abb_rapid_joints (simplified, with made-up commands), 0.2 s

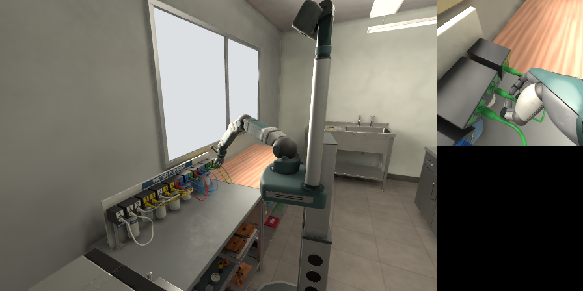R joints 41 68 63 24 72, 630 -438 168, 49 33 -81, -13 -89 -45, 4, tips 17 33 106, 18 62 108, 7 43 74. Torso joints 794. Base. Camera -6 1002 768, 37 -90 -25, -93 -37 -4
MoveAbsJ [40.5,68.2,63.3,24.4,71.6], v10, fine, tool0;
g_MoveTo 4.5;
Set_thumb [17.4,33.1,106.2];
Set_index [18.0,62.0,107.6];
Set_middle [6.5,43.2,73.8];
Set_torso [793.6];
Set_base [0.0,0.0,0.0];

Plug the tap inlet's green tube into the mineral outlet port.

MoveAbsJ [40.8,67.8,64.0,24.0,71.8], v20, fine, tool0;
g_MoveTo 1.1;
Set_thumb [17.4,35.0,106.2];
Set_index [18.0,57.1,107.6];
Set_middle [6.5,43.7,73.4];
